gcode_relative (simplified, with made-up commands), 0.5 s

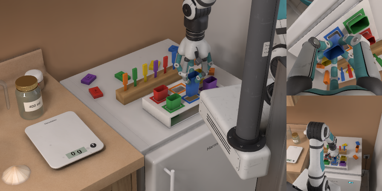R 441 122 134, 1 0 -100, 93 38 0, 29, tips 0 -21 146, 29 -10 146, 13 19 145, -14 19 146, -29 -10 146. Base. Camera -811 638 1001, 79 -22 -57, -27 -96 -1

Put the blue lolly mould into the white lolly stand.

G91 G1 X1.0 Y0.2 Z-47.3 A-0.2 B1.6 C-0.5 S14.3
